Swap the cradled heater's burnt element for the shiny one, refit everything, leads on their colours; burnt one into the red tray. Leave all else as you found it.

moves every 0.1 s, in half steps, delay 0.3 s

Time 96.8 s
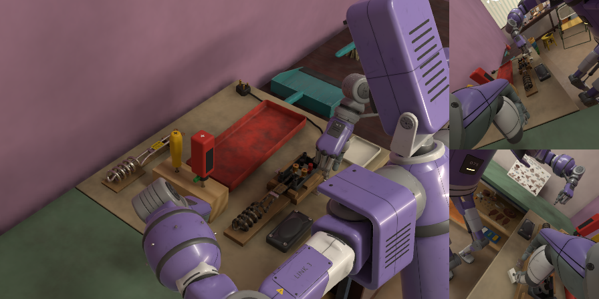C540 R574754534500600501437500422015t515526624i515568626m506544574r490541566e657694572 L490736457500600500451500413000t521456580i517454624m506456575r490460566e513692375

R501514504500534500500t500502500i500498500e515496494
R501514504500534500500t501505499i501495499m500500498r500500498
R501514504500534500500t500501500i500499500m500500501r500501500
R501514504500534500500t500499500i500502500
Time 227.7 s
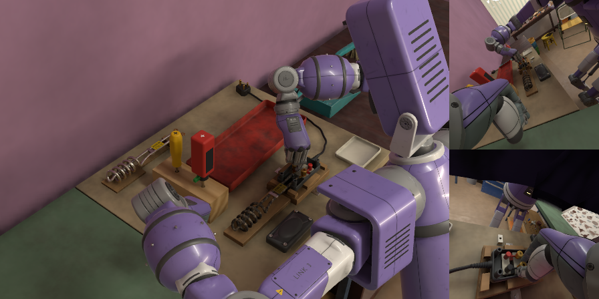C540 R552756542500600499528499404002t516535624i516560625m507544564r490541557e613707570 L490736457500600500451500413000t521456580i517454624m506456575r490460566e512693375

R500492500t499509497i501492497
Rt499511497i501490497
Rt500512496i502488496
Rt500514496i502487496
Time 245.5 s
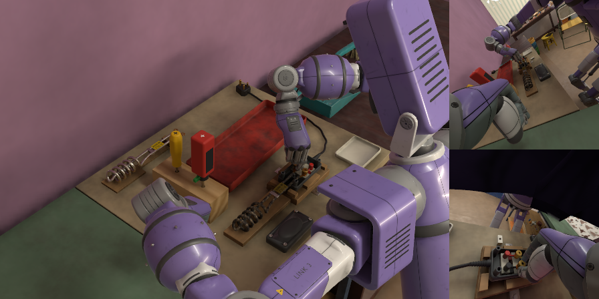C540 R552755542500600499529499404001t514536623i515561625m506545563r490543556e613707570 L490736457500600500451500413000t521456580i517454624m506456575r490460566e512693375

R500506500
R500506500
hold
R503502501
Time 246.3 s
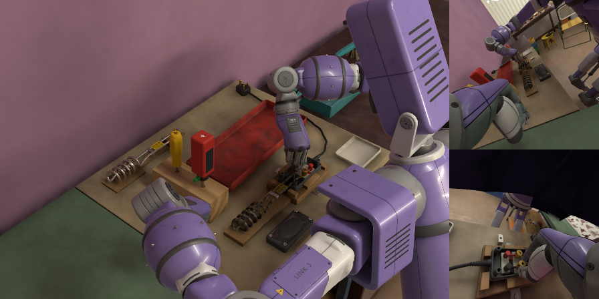C540 R552756542500600500529500404001t514536623i516561625m506545563r489543556e613708570 L490736457500600500451500413000t521456580i517454624m506456575r490460566e512693375

R503500501500560500500t500499500i500501500e555500513
R503500501500580500500t499499500i500501500
R501500502500590500500t500499500i500502500
R501500502500590500500t500499500e581494508
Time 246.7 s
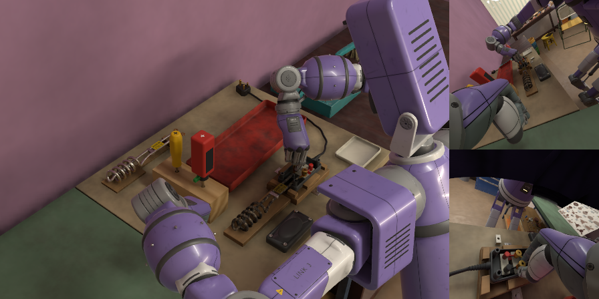C540 R552756542500600500517500401002t514536623i515561625m506545563r489543556e616708571 L490736457500600500451500413000t521456580i517454624m506456575r490460566e512693375

R501500502500590500500
R501500502500592500500
R500500500498590501500e558478499
R500500500498592501500t500498500m500500501r500500501
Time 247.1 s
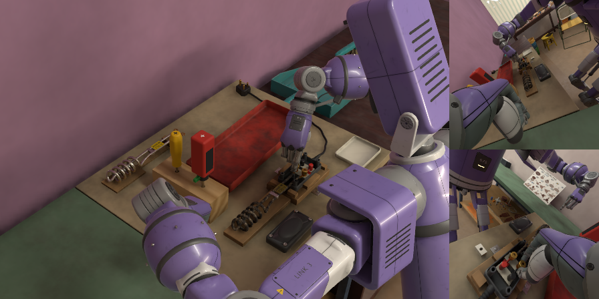C540 R552756542501600501456501410005t514534624i515563625m506545563r489543556e632708574 L490736457500600500451500413000t521456580i517454624m506456575r490460566e513692375

R502500499500588500500
R502500499500582500500t501497500m500500502r500498504
R500500500500556500500m500500502r500498504
Rr500499504
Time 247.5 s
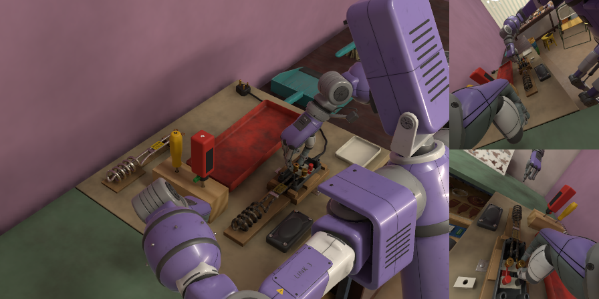C540 R552756543500600500409500458006t514533624i515564625m506545563r489543556e644704574 L490736457500600500451500413000t521456580i517454624m506456575r490460566e512692375

R498500501500504500500m500500502
Rm500500502r501500502
Rm500500502
Rt501500501i500499500m500499509r501499505
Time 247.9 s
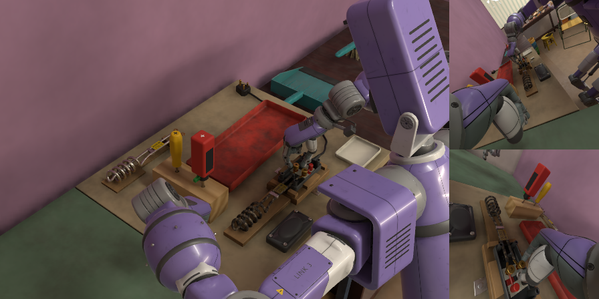C540 R552756542500600500400500497008t514531624i515564625m506545565r489541560e645704574 L490736457500600500451500413000t521456580i517454624m506456575r490460566e512692375

R500500500500498500500t500503501i500496500m500499508
R500500500500496500500
R501500502500492500500t500505500i500496500
R501500502500488500500t500505500i500501500
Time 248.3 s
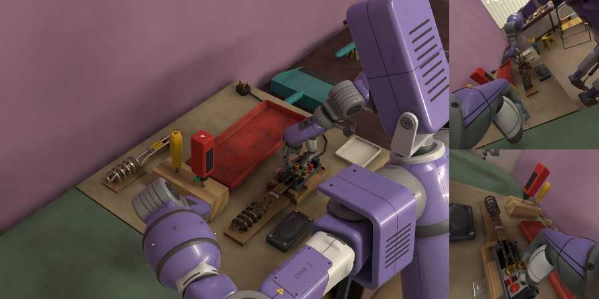C540 R552756542500600500400500497008t515530624i516563625m506544571r490540564e645704574 L490736457500600500451500413000t521456580i517454624m506456575r490460566e512692375

R500500500500478500500t500503500
R500500500500464500500t500505498i501493498m500500499r500500499
R500500500500444500500t501510496i502486496m500500497r500500497
R498500501498426501500t502515494i503482494
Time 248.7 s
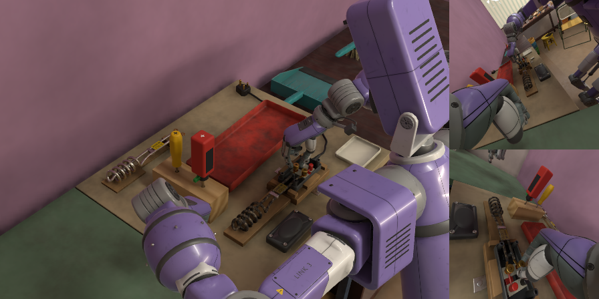C540 R552756542500600500401500489003t515534625i515562626m506544574r490540566e646704574 L490736457500600500451500413000t521456580i517454624m506456575r490460566e512692375

R498500501498412501500t501514495m500500497r500500497
R501500497500398500500m500500497r500500497
R503500493500390500500m500500497e421510501
R504502492499392498500t502510497m500500497r500500497
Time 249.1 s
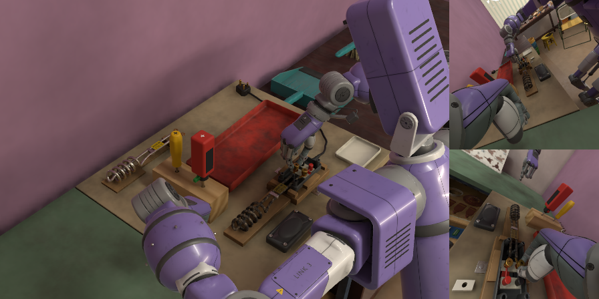C540 R552756543500600500415500447000t515537623i516560625m506544572r490540564e644704574 L490736457500600500451500413000t521456580i517454624m506456575r490460566e512692375

R508502494499390498500m500500497r500500497
R508502497500388500500e401502483
R508504497502410499500t503511496m500500497r500501497
R510504500502452496500
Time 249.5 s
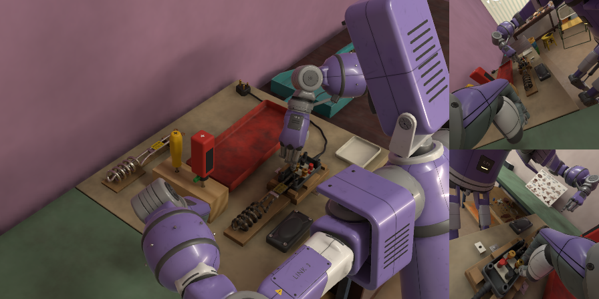C540 R551755542499600500477499403000t514538623i516559625m507544568r491540560e629706574 L490737457500600500451500413000t521456580i517454624m506456575r490460566e512693375

R512502504i502486495m500500497
R512500504r499501499
R508498504
R506496505t506512496m500501499r499501499
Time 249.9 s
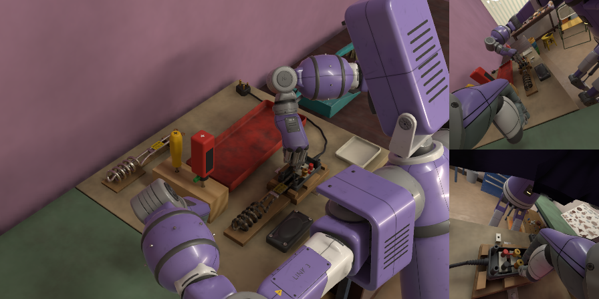C540 R551755541499600499528499404000t513538623i516559625m507544565r490541557e613707570 L490737457500600500451500413000t521456580i517454624m506456575r490460566e512693375

R508494504
hold
hold
hold
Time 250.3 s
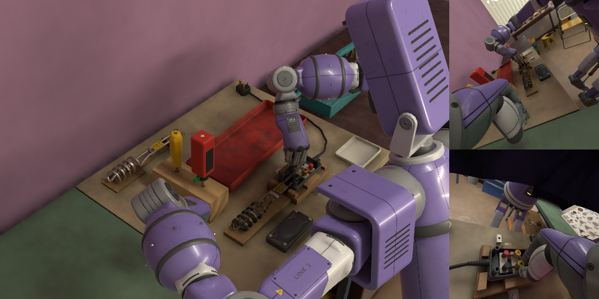C540 R551755542500600499529499404000t512537623i516559625m507545563r489542556e613707570 L490737457500600500451500413000t521456580i517454624m506456575r490460566e512693375

Rt507512496r500501500
hold
hold
R505502504
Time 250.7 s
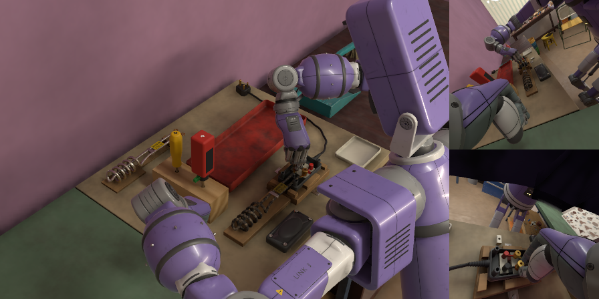C540 R551755542500600499529499404000t512537623i516559625m507545563r489542556e613706570 L490737457500600500451500413000t521456580i517454624m506456575r490460566e512693375

R505506504
hold
R506508505
hold
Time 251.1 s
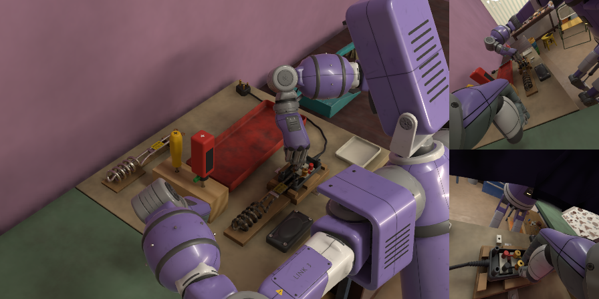C540 R551755541500600499529499404000t513537623i516559625m507545563r489543556e613706570 L490736457500600500451500413000t521456580i517454624m506456575r490460566e512693375

hold
Rt507512496
hold
R501500502500500500500
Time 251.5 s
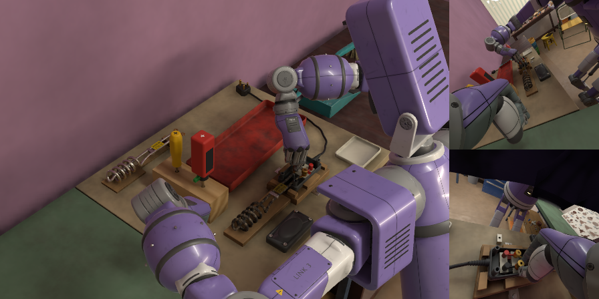C540 R551755542500600499529499404000t513537623i516559625m507545563r489543556e613707570 L490737457500600500451500413000t521456580i517454624m506456575r490460566e512693375

hold
hold
hold
R500500500500500500500
hold
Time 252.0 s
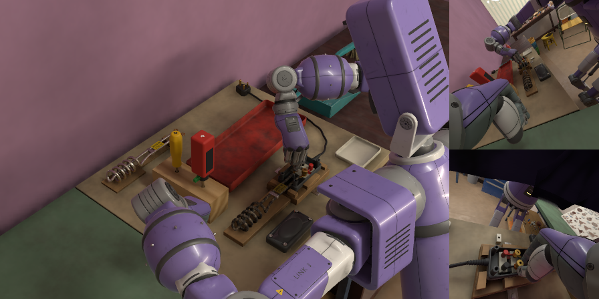C540 R551755542499600498529498404000t516537624i516558625m507545563r489543556e613707570 L490737457500600500451500413000t521456580i517454624m506456575r490460566e512693375

R503500501
hold
R500500500500500500500
Rt501513496
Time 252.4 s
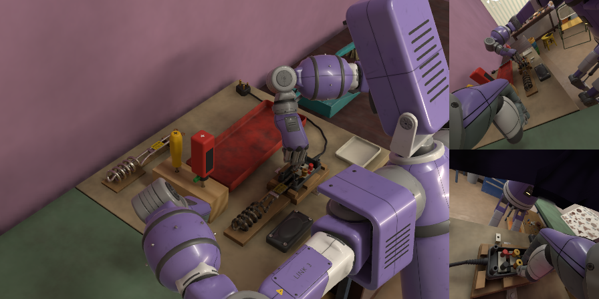C540 R550755541499600497529498404000t517536624i516557625m507545563r489543556e612707570 L490736457500600500451500413000t521456580i517454624m506456575r490460566e512693375

hold
Rt500513496i502489496
hold
Rt502509497i502491497
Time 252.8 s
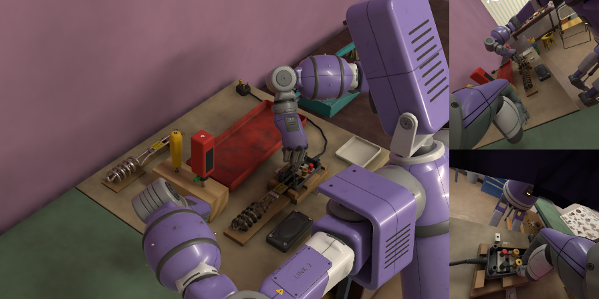C540 R550755541498600497529497404000t517538623i516555624m507545563r489543556e612707570 L490736457500600500451500413000t521456580i517454624m506456575r490460566e512693375

Rt502499500i501499499
Rt501493502i500504501
Rt501491501i499505501
Rt501491501i499505501
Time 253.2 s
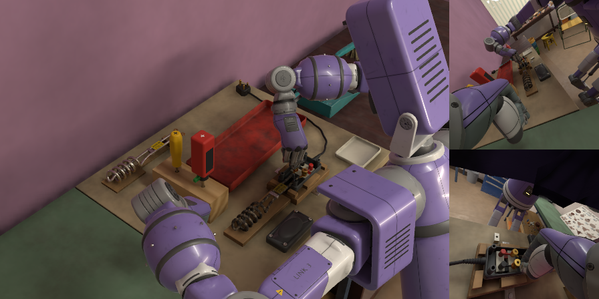C540 R550755541498600497529497404000t514546621i517552623m507545563r489543556e612707570 L490737457500600500451500413000t521456580i517454624m506456575r490460566e512693375

Rt502494500i499504500
Rt501495500i499505500
Rt501497501
Rm500500501
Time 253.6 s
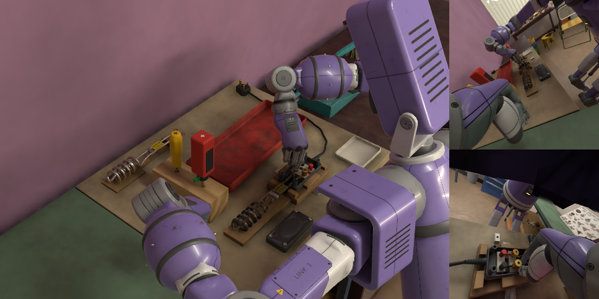C540 R550755541498600497529497404000t514537622i516558625m507545563r489543556e612707570 L490736457500600500451500413000t521456580i517454624m506456575r490460566e512693375

Rt500497501i500503501m500501503r500498504
Rt500497501i500503501m500499506r500499505
R506502501505514497500i500503501m500497506r500499505
R511504505505530497500t500498501m499499506r501499506
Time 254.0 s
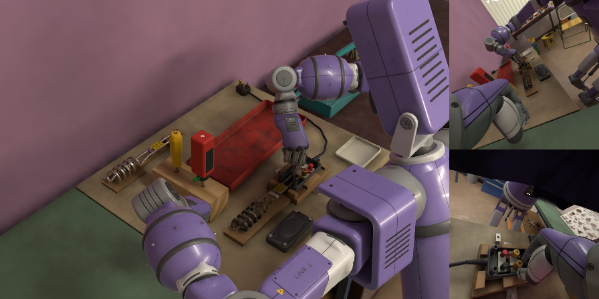C540 R550755541499600497529498404006t515533623i516562625m507545563r489543556e612707570 L490736457500600500451500413000t521456580i517454624m506456575r490460566e512693375

R511502505503554498500i499501500m499501504
R505502504502576499500t500499500m500501504r500499504e571498514
R501500502500586500500m500500502
R500500500498590501500m500500502
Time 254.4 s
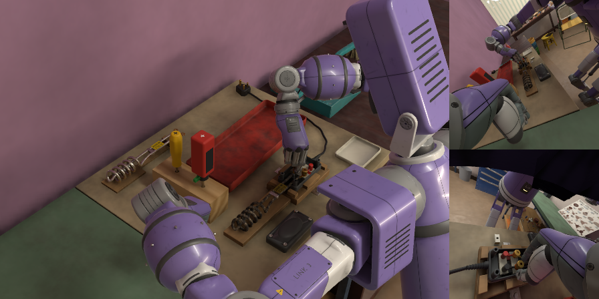C540 R551756542500600500518500402009t515530624i516566626m507543570r490541562e615707571 L490736457500600500451500413000t521456580i517454624m506456575r490460566e512693375

R500500500498590501500m500500501r500500501e577488505
R501500502500590500500
R501498502500590500500
R502500499499586498500
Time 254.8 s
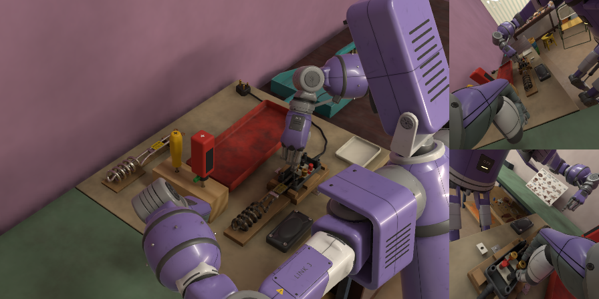C540 R552756542500600501459501409011t515529624i515566626m506544573r490540566e631707574 L490736457500600500451500413000t521456580i517454624m506456575r490460566e512692375

R503502498499586498500t504498501
R504502499500584500500t503497501e517512496
R500500500501566502500t502497501
R499500503500532500500t500499500
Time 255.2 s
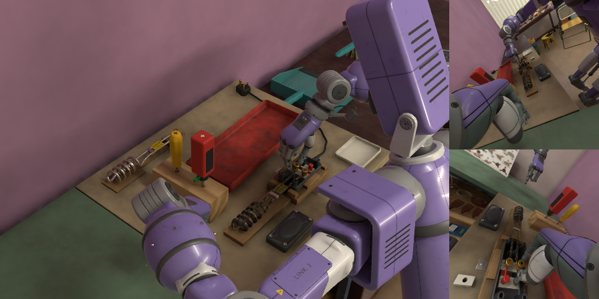C540 R552756542501600500411501454009t513531624i515566626m506544574r490541566e643703574 L490736457500600500451500413000t521456580i517454624m506456575r490460566e512693375

R498502501500508500500
hold
R500502500500500500500
Rt499500500
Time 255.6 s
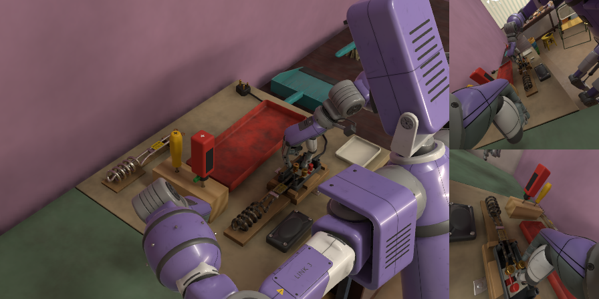C540 R552755542500600500400500497011t516529625i515566626m506544574r490541566e645705574 L490736457500600500451500413000t521456580i517454624m506456575r490460566e513692375

Rt500505500i501496500
R500502500500496500500
R500502500500492500500t500505500
R500502500500490500500t499504500i500496500
R500500500500480500500t499504500
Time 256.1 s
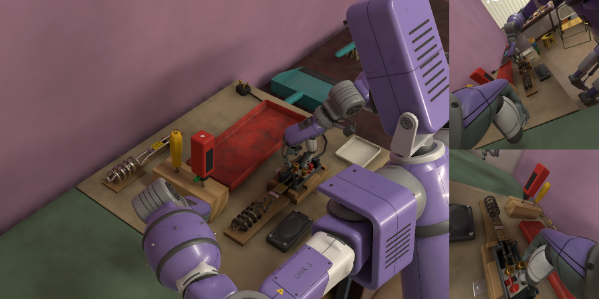C540 R552756542500600500400500497009t515531624i515565626m506544574r490541566e645705574 L490736457500600500451500413000t521456580i517454624m506456575r490460566e512692375

R500500500500468500500t499499500i500496501
R500500500500450500500t500503499i500497499
R500500500500428500500t501510497i502491497m500500498r500500498
R500502500500412500500t502516495i503485494m500500497r500500497
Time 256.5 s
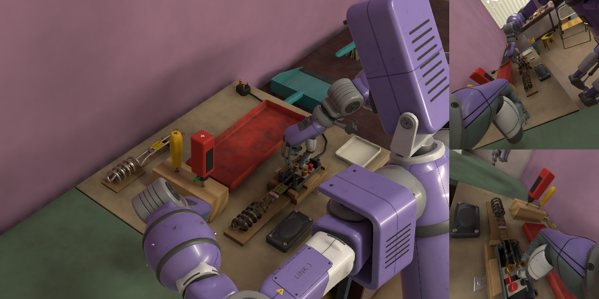C540 R552756542500600500401500484004t515534625i515561626m506544574r490541566e646705574 L490736457500600500451500413000t521456580i517454624m506456575r490460566e512692375

R499500498500400500500t501515495i503483494
R501500497500394500500i503483494m500500497r500500497
R502500496500392500500t500512496m500500497r500500497e413510497
R501500497498388501500t499510496i502486495m500500497
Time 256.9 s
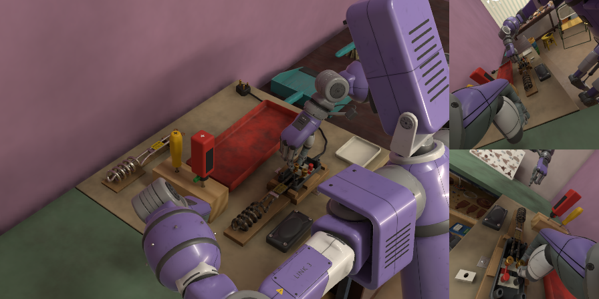C540 R552756543500600500424500435001t516537624i515561626m507544572r490541564e642705574 L490736457500600500451500413000t521456580i517454624m506456575r490460566e512692375

R501500497500392500500m500500497r500500497
R502500499500402500500i503485495m500500497e413494483
R500498500500444500500t498512496m500500497r500501497
Rt498513496m500500497r500501497
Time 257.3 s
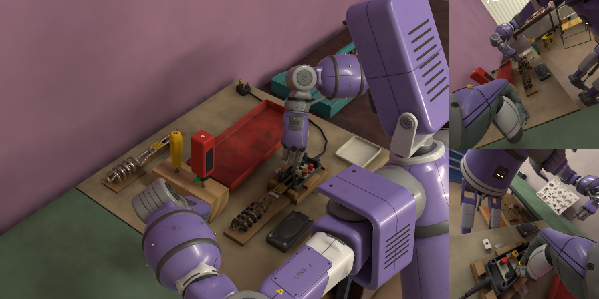C540 R552756542500600499494499400002t517535624i515561626m507544569r490541561e625708573 L490736457500600500451500413000t521456580i517454624m506456575r490460566e512693375

Rt497514495i502485494m500500497
R500496500r500501498
R499494498t500513496i502488496m500501498
R497492499t501514495i502487495r500501499
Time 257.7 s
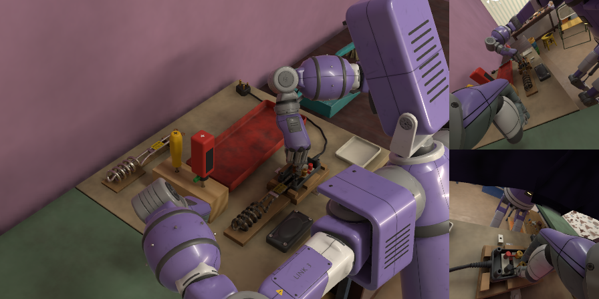C540 R552756542500600499528499404002t516535624i516560625m507544565r490542557e613708570 L490736457500600500451500413000t521456580i517454624m506456575r490460566e512693375

Rt501515495
Rr500501500
Rt501514495
hold
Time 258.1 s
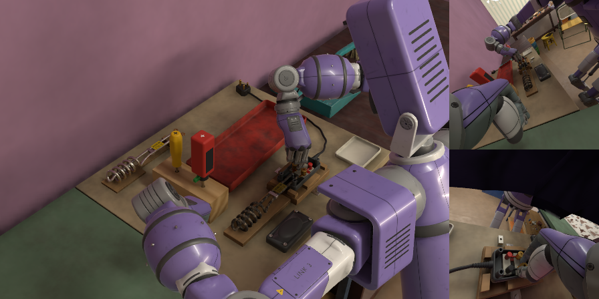C540 R552755542501600499528499404000t515536624i516558625m507545563r490543556e613707570 L490736457500600500451500413000t521456580i517454624m506456575r490460566e512693375

hold
R497502499
R497504499
R497506499
R497506499
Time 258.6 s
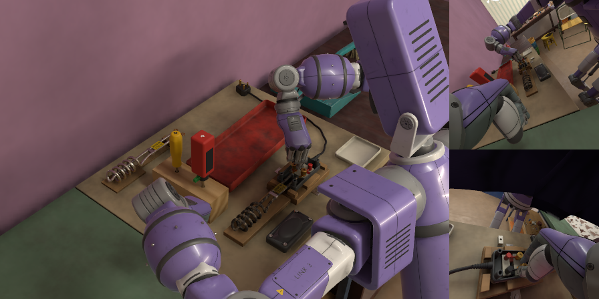C540 R552755542501600499528499404000t515536624i516558625m507545563r490543556e613707570 L490736457500600500451500413000t521456580i517454624m506456575r490460566e512693375

hold
hold
R500500500500500500500
hold
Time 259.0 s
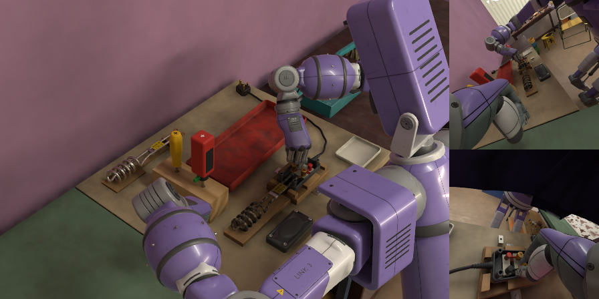C540 R552755542500600499528499404000t515537624i516558625m507545563r490543556e613707570 L491736457500600500451500413000t521456580i517454624m506456575r490460566e512693375

hold
hold
R500500500
hold
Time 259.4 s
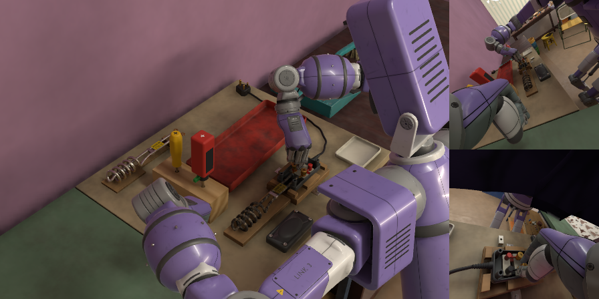C540 R553755542501600499529499404000t515537624i516558625m507545563r490543556e614707570 L490736457500600500451500413000t521456580i517454624m506456575r490460566e512693375

hold
hold
Rt501510497i501492498
Rt500503499i500498499
Rt500499500i500501500
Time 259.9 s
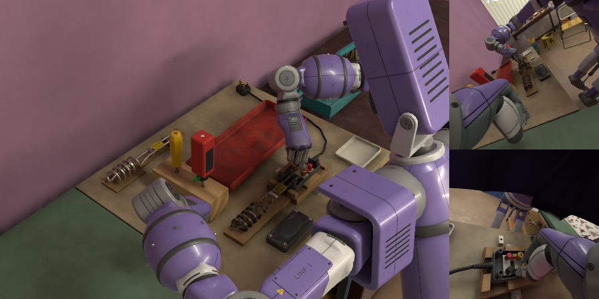C540 R553755542500600499528499404000t515537624i516558624m507545563r490543556e614707570 L490736457500600500451500413000t521456580i517454624m506456575r490460566e512693375

Rt500498500
Rt500498500i500501500
Rt500498500i500502500
Rt500497500i500504500
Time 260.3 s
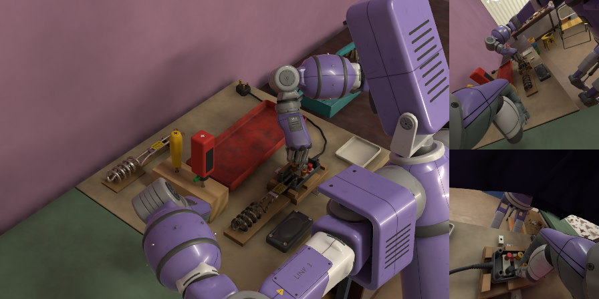C540 R553755542500600499528499404002t515535624i516559625m507545563r490543556e614707570 L490736457500600500451500413000t521456580i517454624m506456575r490460566e512693375

Ri499505500
Ri499505500
hold
hold
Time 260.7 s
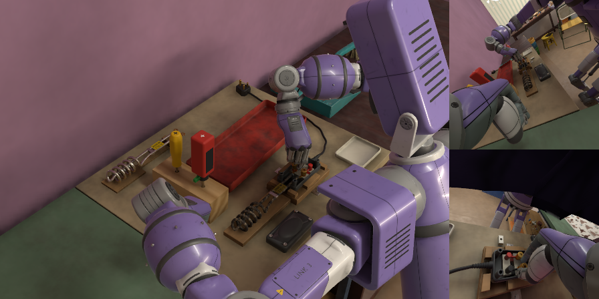C540 R553755542500600499528499404005t515532624i516561624m507545563r490543556e614707570 L490736457500600500451500413000t521456580i517454624m506456575r490460566e512693375

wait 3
R500498500i500501501
R499490498500508500500
R496484498500518500500
R497488499500536500500t500499500i500499500m500500502r500499502
R499494503502552499500t500498500m500497504r500499505
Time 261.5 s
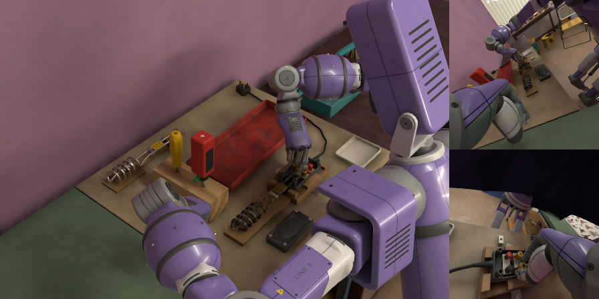C540 R553755542500600499528499404008t515532624i515564624m507545563r490543556e614707570 L490736457500600500451500413000t521456580i517454624m506456575r490460566e512693375

R501498502502560499500t500497500i499500500m500499505r500499505e557496512
R501498502500566500500i500501500m499499508r500499505
R501496502500568500500r500499505
R500496500500568500500r500499504
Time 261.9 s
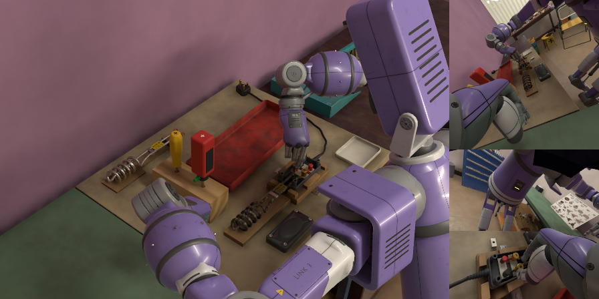C540 R552752542501600500504500400008t515531624i515564625m507544564r490542558e619707572 L490736457500600500451500413000t521456580i517454624m506456575r490460566e512693375

R500498500500568500500m500500502r500499503e563488503
R502498499498568501500m500500502r500499502
R500496500498564501500m500500502
R500498500500556500500
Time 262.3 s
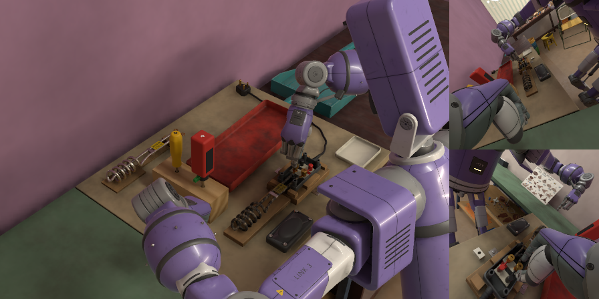C540 R552752542501600500455501410011t515529624i515565625m506543572r490541564e632706574 L490736457500600500451500413000t521456580i517454624m506456575r490460566e512693375

R500498500500544500500
R500500500500532500500e514486500
R501500502500516500500
hold
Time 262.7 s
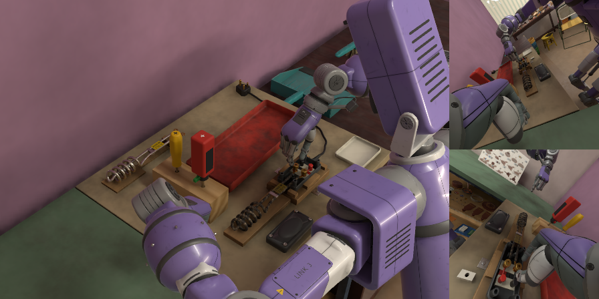C540 R552751542500600500420500440011t515529624i515566625m506543574r490540566e642703574 L490736457500600500451500413000t521456580i517454624m506456575r490460566e512693375

hold
hold
R498510497499502498500
R498518497
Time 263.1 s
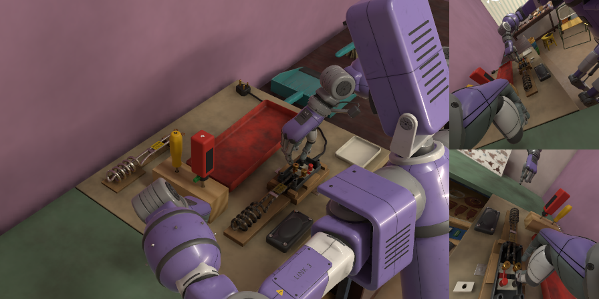C540 R552751543500600500412500453011t515529624i515565625m506543574r490540566e644701574 L490736457500600500451500413000t521456580i517454624m506456575r490460566e512693375

R498520497
R499520498
hold
R503504501
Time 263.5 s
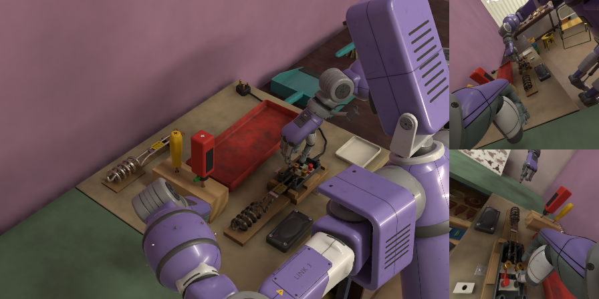C540 R552754542501600500411500454011t515529624i515565625m506543574r490540566e644702574 L490736457500600500451500413000t521456580i517454624m506456575r490460566e512693375

hold
R500500500
Rt500501500i499498500
Rt500503500i500496500
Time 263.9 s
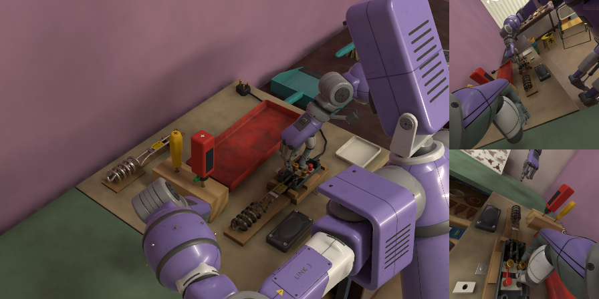C540 R552756542501600500411500454011t515529624i515565625m506543574r490540566e643704574 L490736457500600500451500413000t521456580i517454624m506456575r490460566e512693375

hold
Rt500503501i500495500
Rt500503500i500496500
Rt500503500i500495500
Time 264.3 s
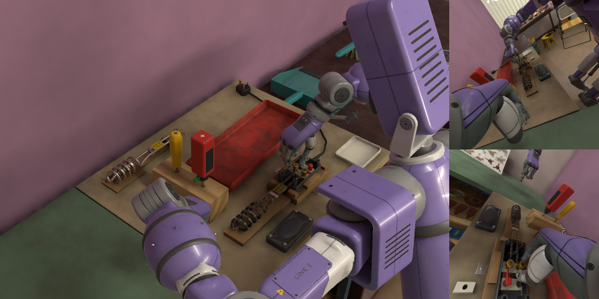C540 R552756542501600500411500454008t515530624i515563625m506543574r490540566e643704574 L490736457500600500451500413000t521456580i517454624m506456575r490460566e512693375

Rt500504500i500501500
Rt500499500i500498499
Rt501504499i501493498r500500499
Rt501509497i502488496m500500497r500500497
Rt501512496i502486496
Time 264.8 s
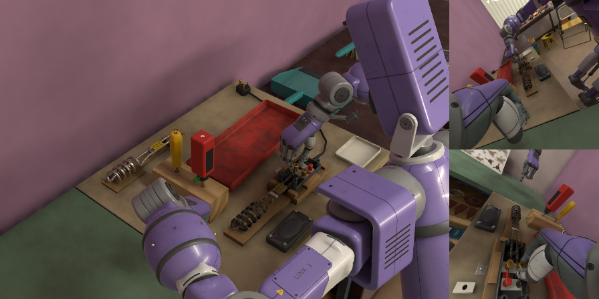C540 R552756542501600500411500454004t515533624i515560626m506543574r490540566e643704574 L490736457500600500451500413000t521456580i517454624m506456575r490460566e512693375

Rm500500497r500500497
R501500502500496500500m500500497r500500497
R500500500500490500500m500500497
R500500500500486500500i502487495m500500497r500500497
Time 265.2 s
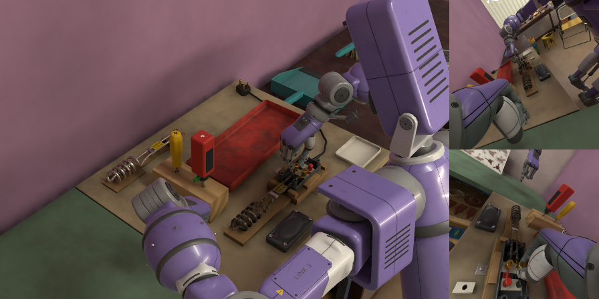C540 R552756542501600500411500454002t515534624i516559625m506543572r490540564e643704574 L490736457500600500451500413000t521456580i517454624m506456575r490460566e512693375

R500500500500476500500m500500497r500501497
R500500500500464500500
R500500500500446500500t501512497i502488496m500500497r500501497
R500500500500434500500
